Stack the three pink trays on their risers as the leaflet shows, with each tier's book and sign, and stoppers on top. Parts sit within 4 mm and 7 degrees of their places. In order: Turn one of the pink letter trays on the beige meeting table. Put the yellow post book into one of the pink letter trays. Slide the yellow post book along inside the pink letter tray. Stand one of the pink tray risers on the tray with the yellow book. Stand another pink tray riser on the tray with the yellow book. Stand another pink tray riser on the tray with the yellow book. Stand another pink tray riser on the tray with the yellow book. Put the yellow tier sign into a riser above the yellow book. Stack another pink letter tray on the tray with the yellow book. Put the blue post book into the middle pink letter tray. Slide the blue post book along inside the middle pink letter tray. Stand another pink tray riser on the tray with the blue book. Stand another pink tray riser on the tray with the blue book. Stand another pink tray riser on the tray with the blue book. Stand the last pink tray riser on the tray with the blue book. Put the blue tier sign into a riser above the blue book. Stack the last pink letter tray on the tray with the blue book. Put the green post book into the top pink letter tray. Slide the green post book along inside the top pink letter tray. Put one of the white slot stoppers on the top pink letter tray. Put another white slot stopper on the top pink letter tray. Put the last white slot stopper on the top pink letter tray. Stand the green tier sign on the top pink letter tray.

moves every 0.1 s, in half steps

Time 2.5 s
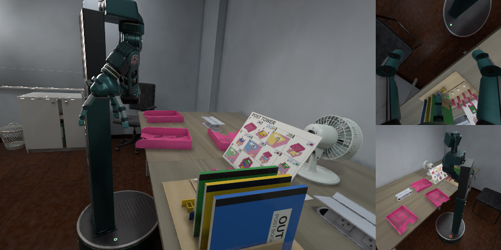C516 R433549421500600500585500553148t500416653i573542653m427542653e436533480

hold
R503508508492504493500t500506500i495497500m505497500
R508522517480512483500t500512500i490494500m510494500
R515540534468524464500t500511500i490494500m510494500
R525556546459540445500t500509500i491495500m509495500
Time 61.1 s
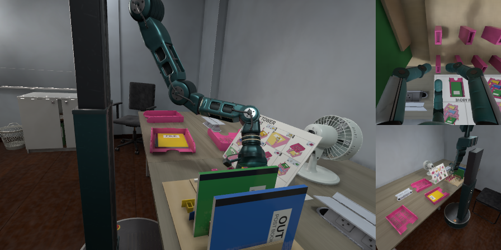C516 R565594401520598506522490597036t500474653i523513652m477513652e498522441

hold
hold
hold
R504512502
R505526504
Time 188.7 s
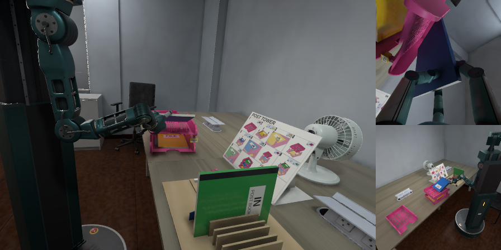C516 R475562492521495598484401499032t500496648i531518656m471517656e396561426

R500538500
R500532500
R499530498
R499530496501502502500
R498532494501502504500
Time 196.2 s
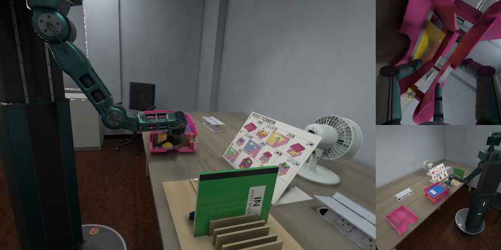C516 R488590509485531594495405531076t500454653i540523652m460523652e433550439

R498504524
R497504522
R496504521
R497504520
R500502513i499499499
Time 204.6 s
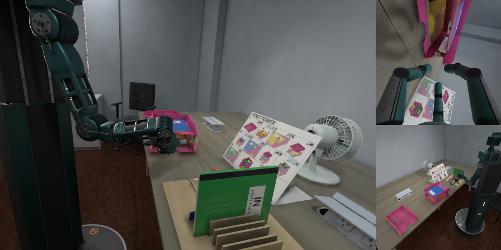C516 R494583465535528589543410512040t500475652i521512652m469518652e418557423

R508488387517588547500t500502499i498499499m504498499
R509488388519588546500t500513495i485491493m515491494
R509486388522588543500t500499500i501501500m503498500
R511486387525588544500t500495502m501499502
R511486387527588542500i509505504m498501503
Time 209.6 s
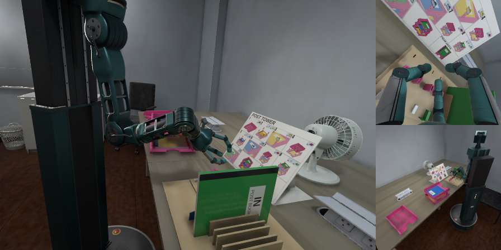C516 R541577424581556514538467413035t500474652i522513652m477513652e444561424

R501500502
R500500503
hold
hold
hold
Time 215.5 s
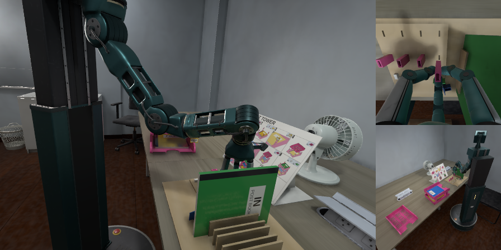C516 R548588398501600500476501403011t500486653i511507652m487508653e483541406

R489462573501504484500
R483452598500504480500
R480448614499502478500
R479450623498500481500
R479456626495498484500
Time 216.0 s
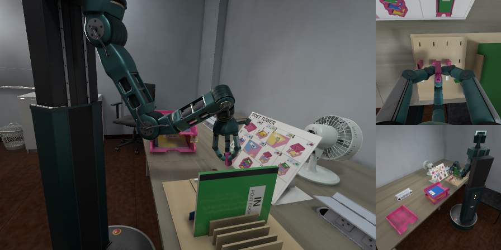C516 R544575424518598499475503403011t500486653i511507652m487508653e473551418

R477458627495496486500
R473462628493494488500
R472464626494492489500
R466468625494488492500
R463470625494486495500
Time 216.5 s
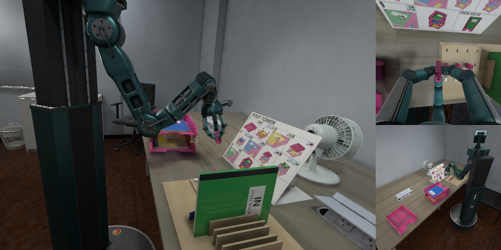C516 R537566456528596494482499402011t500486653i511507652m487508653e468554433

R460472624493484498500
R459474625493484500500
R455476623494482502500
R452478623495480504500
R446482622494478505500
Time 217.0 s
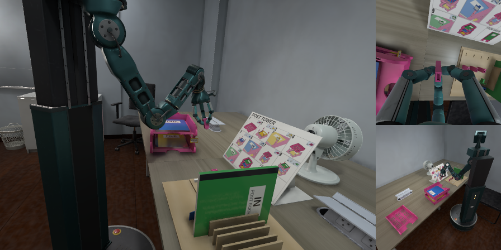C516 R525560488528596492498493400011t500486653i511507652m487508653e469551449

R444482619495476506500
R440484617496474508500
R436486615497472510500
R430488614497470510500
R427488609498468511500
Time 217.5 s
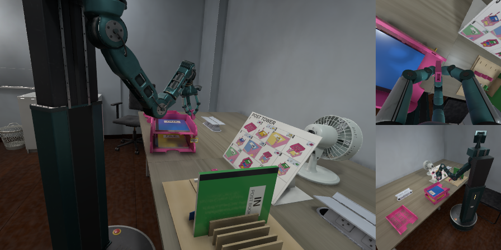C516 R509557518523597494522489403011t500486653i511507652m487508653e468544466

R422488606497466512500
R416490602498464514500
R411492598500462513500
R408492594501460514500
R402492586501456514500
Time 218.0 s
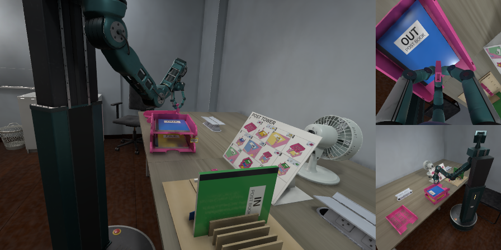C516 R487554544513599497554491416011t500486653i511507652m487508653e463535482

R395492580501454514500
R389492572501450514500
R387490566501448514500
R390490557497448512500
R398492551496450511500
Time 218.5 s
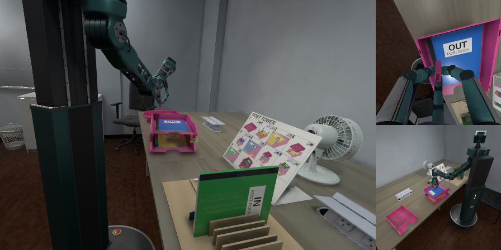C516 R458552561502600498586497448011t500486653i511507652m487508653e455524495

R417502539496458508500
R440514527496468505500
R467526512500482503500
R490530503
R502522499
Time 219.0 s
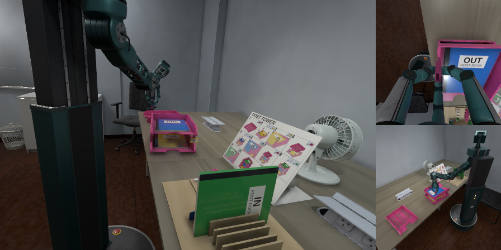C516 R447557566499600497594499466011t500486653i511507652m487508653e450518501

hold
R500500500
hold
hold
R500502500
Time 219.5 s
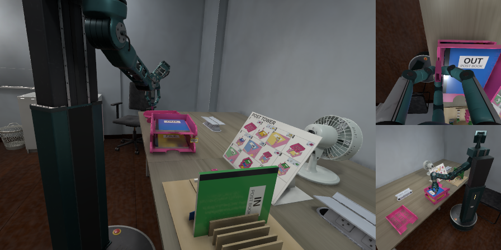C516 R447558566499600497594500466011t500486653i511507652m487508653e450519500

R502506499
R502510499
R500510500
R500510500
R500510500
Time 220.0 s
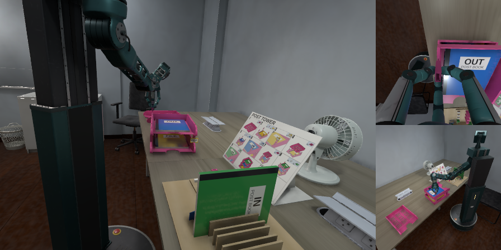C516 R448560566499600497594500466011t500486653i511507652m487508653e450519500

R500512500
R500510500
R499510498
R499510498
R500510500
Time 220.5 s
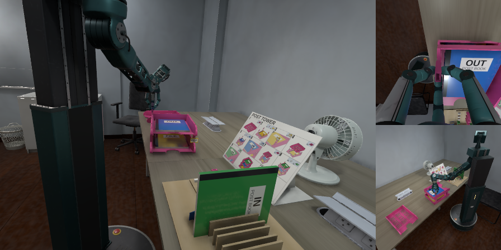C516 R448563566499600497594500466011t500486653i511507652m487508653e450520499

R500510500
R500510500
R500510500
R500510500
R502510499
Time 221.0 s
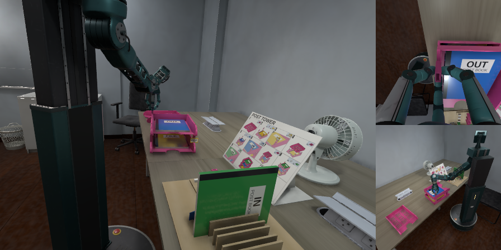C516 R448565566499600497594500466011t500487653i511507651m487507653e449521499

R502512499
R500500503
hold
hold
hold
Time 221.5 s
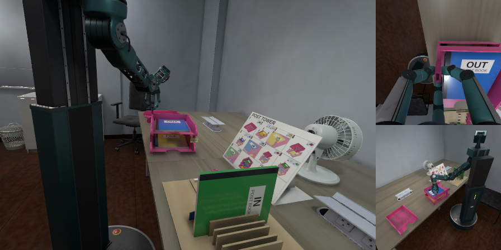C516 R448565567499600497594500466011t500487653i511507651m487507653e449520499

R500500497
hold
R500498500
R500490500
R500480500
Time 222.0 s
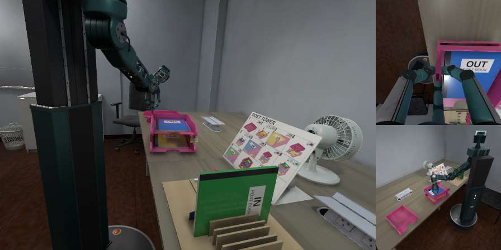C516 R448564566499600497594500466011t500487653i511507651m487507653e449520499

R500474500
R500474500
R500476497
R500480497
R500488497
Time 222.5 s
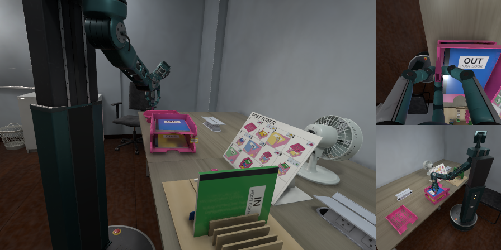C516 R448558566499600497594500466011t500487653i511507651m487507653e450519500

hold
hold
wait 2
R500502500
R500506500499500498500
R499510498496498498500
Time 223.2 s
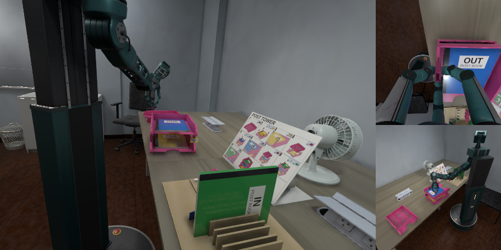C516 R448558566500600496594499466011t500487653i511507651m487507653e450519500

R499510498
R500510500500500500500
R500510500
R500510500
R500510500
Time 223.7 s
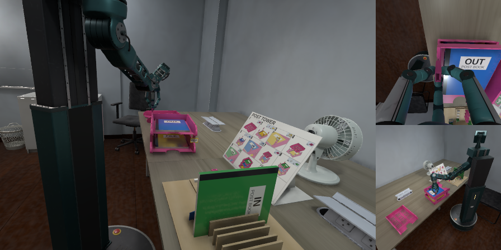C516 R448561566500600496594499466011t500487653i511507651m487507653e449519500

R499512498
R500510500
R500510500
R500508500
R499510498
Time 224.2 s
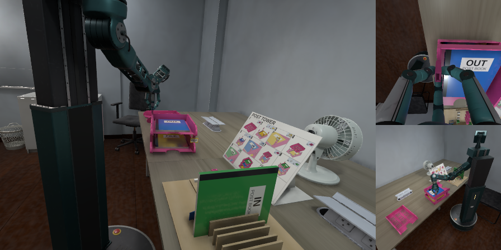C516 R448564566500600496594499466011t500487653i511507651m487507653e449520500

R500510500
R500512500
R500510500
R500508500
R500504500
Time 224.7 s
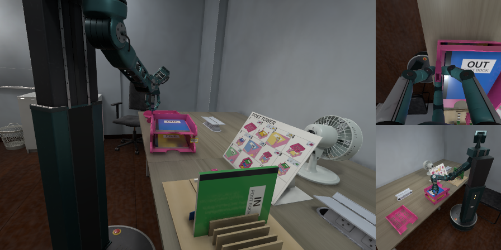C516 R448566566500600496594499466011t500487653i511507651m487507653e449521499

hold
hold
R500500500
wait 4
Rt500488500i508505500m491505500
Rt500490497i507504499m493504499
Rt500491497i507504499m492504499
Rt500493499i508505500m495503500
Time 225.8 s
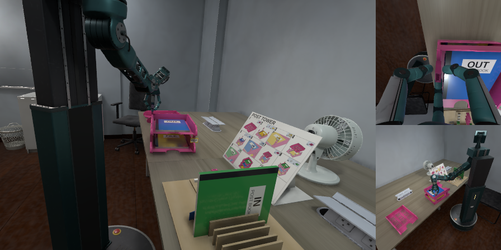C516 R448566566500600496594499466026t500477650i517510650m481511652e449521499

Rt500498502i504502502m498501501
Rt500500502
Rt500502502m501499500
hold
Ri499499500
Rt500501500
hold
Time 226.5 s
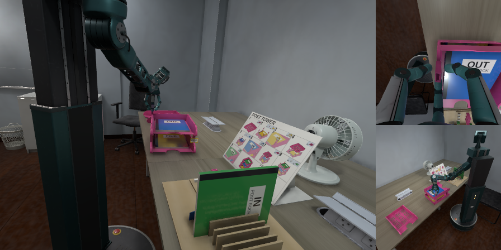C516 R448566566500600496594499466031t500476653i520512652m480512653e449521499

hold
R500476500t500497500i502501500m498501500
R502454496500502500500
R516442481502514503500i502501500m498501500
R532448456505528506500
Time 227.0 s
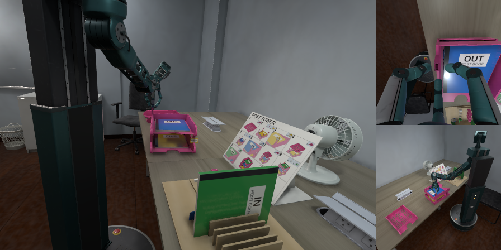C516 R449558564499600497592500460035t500474653i522513652m478513653e450521499

R551464427509544508500
R564482405510554510500
R572498389508560511500
R576506384508562511500
R575514379509560508500
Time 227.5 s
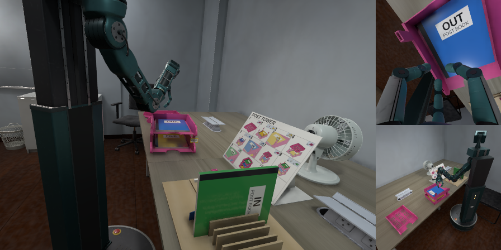C516 R466554539492599510562513423036t500473653i522513652m478513653e458541478

R574522378508558507500
R574528378506556505500
R572532379505554504500
R570536380504552502500
R569538379504550502500
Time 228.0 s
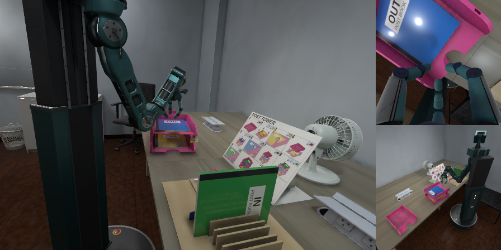C516 R484562508495598520519520404036t500473653i522513652m478513653e456555451

R569540379504550499500
R568540380506550498500
R566540378505550496500
R566538378505550496500
R566538378505550496500
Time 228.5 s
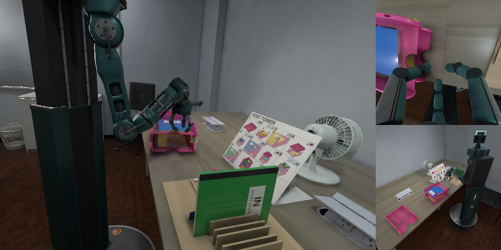C516 R501571478506596526478526406036t500473653i522513652m478513653e445560433

R566538378505552496500
R566538378504552495500
R565538377504552495500
R567536375505554494500
R568536377505554494500
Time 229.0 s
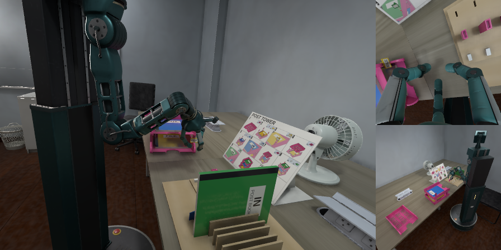C516 R518580447521594526440533427036t500473653i522513652m478513653e437561428

R566536378504554492500
R568536377502554493500
R566536378502554493500
R564534382504552492500
R556532398501546492500
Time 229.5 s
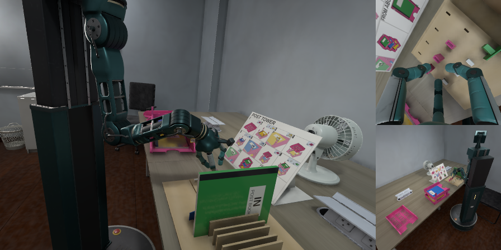C516 R534588417536592518417540462036t500473653i522513652m478513653e440561425

R550530416500538493500
R536532448499524496500
R525534476
R514528495499504498500
hold
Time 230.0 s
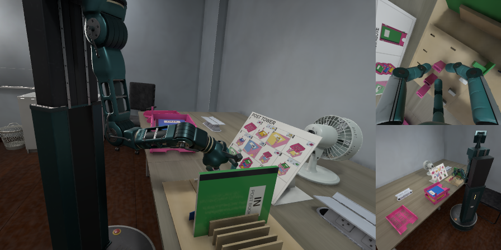C516 R541595408540591512413542475036t500473653i522513652m478513653e443561423

hold
hold
hold
R505512504
R511524504500502500500
R514528505
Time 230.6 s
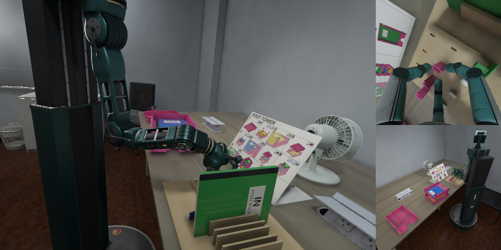C516 R542598408541591512413542475036t500473653i522513652m478513653e443561423

R512526503
R510522503
R507520502
R506512501
hold
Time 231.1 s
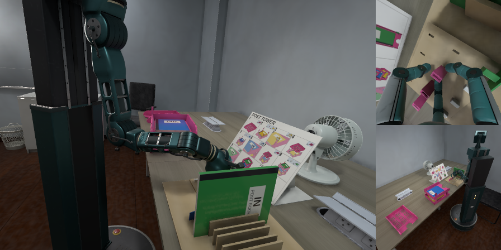C516 R545603409541591512413542475036t500473653i522513652m478513653e445560423

hold
hold
Rt500513500i492496501m508495501
Ri489494498m512493498
Ri488493497m512493496
Ri487492495m514492494
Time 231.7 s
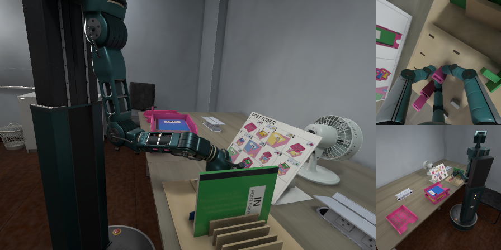C516 R545603409541591512413542475014t500485653i514508651m487507652e445560423

Ri488493495m513492494
Rt500501499i487492494m513492493
hold
Rt500502498
hold
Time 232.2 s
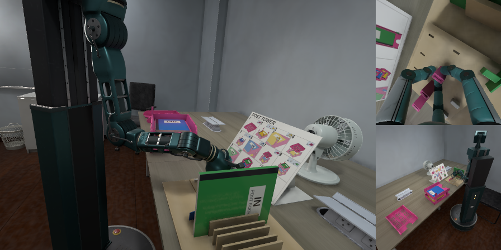C516 R545603409541591512413542475011t500485653i512507652m489507652e445560423

Rt500503498
Rt500504498
hold
R500498500
R500488500
R500474500
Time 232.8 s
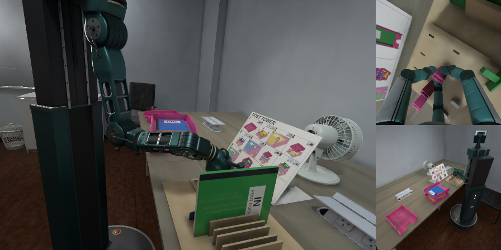C516 R545602409541591512413542475011t500486652i512507652m489507652e445560423

R500460500
R501450502
R500448500
R500452500
R500472500
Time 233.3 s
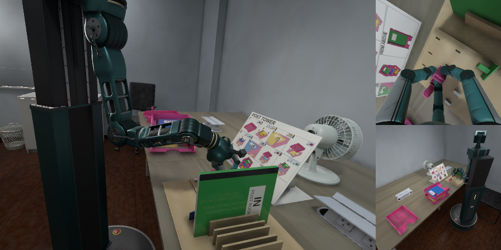C516 R545591409541591512413542475011t500486652i512507652m489507652e446560422

hold
R500498500
hold
R500498503
R500490520502496499500
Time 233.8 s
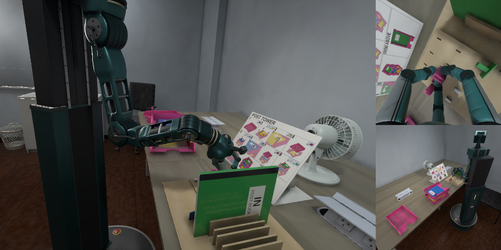C516 R545589409541591512413542475011t500486652i512507652m489507652e447560422

R498476541502492499500
R494462572500486500500
R491452599500482500500
R489448616500478500500
R486450622500474500500
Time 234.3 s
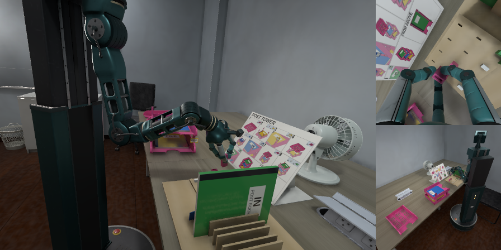C516 R543579429539590517417543465011t500486652i512507652m489507652e446560425

R484454626500470500500
R481458629501468502500
R480464630500466503500
R480468630498466501500
R478470631498464501500
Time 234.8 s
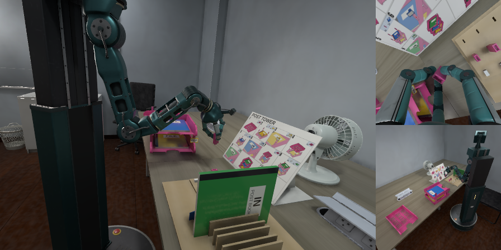C516 R539569462533591525429541442011t500486652i512507652m489507652e452559430

R475472631500464503500
R475474631500464503500
R474476632498462501500
R471478631498462501500
R470480630498462501500
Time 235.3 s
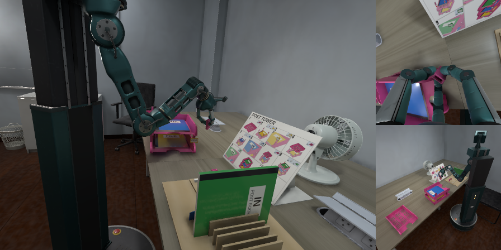C516 R532563496522592532451539422011t500486652i512507652m489507652e462555442

R467482629498464501500
R467480629498464501500
R465480631498464501500
R465480631498464501500
R464482629497466500500
